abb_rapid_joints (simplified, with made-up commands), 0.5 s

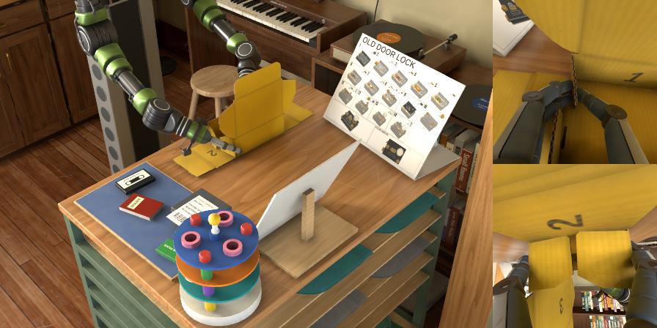R joints 4 0 72 70 -37 160, 534 -80 36, 14 81 -57, -99 17 0, 126, tips 0 -74 145, 12 77 144, -12 86 139. L joints -9 -8 83 60 -37 44, 557 106 36, 76 2 -65, 2 -100 0, 0, tips 0 7 146, 12 -10 147, -12 -7 146. Torso joints 788. Base. Camera 1784 -1126 1160, -59 54 -60, 69 72 -4
T_ROB_R: MoveAbsJ [4.3,0.2,71.8,70.2,-36.8,160.3], v10, fine, tool0;
T_ROB_R: g_MoveTo 126.1;
T_ROB_R: Set_thumb [0.0,-74.3,145.0];
T_ROB_R: Set_index [11.5,77.2,143.9];
T_ROB_R: Set_middle [-11.5,85.7,139.0];
T_ROB_L: MoveAbsJ [-9.0,-7.7,83.0,60.1,-37.4,43.7], v10, fine, tool0;
T_ROB_L: g_MoveTo 0.0;
T_ROB_L: Set_thumb [0.0,6.8,145.6];
T_ROB_L: Set_index [11.5,-9.6,147.5];
T_ROB_L: Set_middle [-11.5,-7.5,146.0];
Set_torso [788.4];
Set_base [0.0,0.0,0.0];

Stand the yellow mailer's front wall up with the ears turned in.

T_ROB_R: MoveAbsJ [4.2,0.6,71.1,70.4,-37.0,159.8], v10, fine, tool0;
T_ROB_R: g_MoveTo 124.0;
T_ROB_R: Set_thumb [0.0,-57.9,150.3];
T_ROB_R: Set_index [11.5,56.3,151.0];
T_ROB_R: Set_middle [-11.5,84.6,139.5];
T_ROB_L: MoveAbsJ [-8.9,-7.4,82.6,59.8,-38.1,44.2], v10, fine, tool0;
T_ROB_L: Set_thumb [0.0,4.8,144.6];
T_ROB_L: Set_index [11.5,-6.6,146.5];
T_ROB_L: Set_middle [-11.5,-6.5,145.1];
Set_base [0.0,0.1,0.0];
